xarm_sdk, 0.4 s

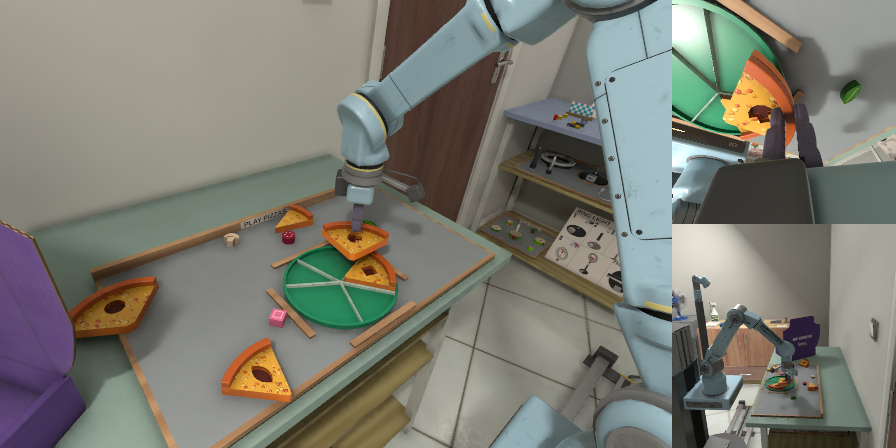R 534 -68 881, -1 0 -100, 67 -74 0, 11. Base. Camera 160 342 1240, 60 -58 -55, -65 -75 8
arm.set_servo_cartesian([534.2, -67.8, 881.0, -179.8, 0.5, 42.2])
arm.set_gripper_position(132)
base.move(0.0, 0.0, 0.0)

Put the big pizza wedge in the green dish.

arm.set_servo_cartesian([550.9, -27.6, 874.9, -179.9, 0.5, 62.2])
arm.set_gripper_position(89)
base.move(0.1, -0.2, 0.0)
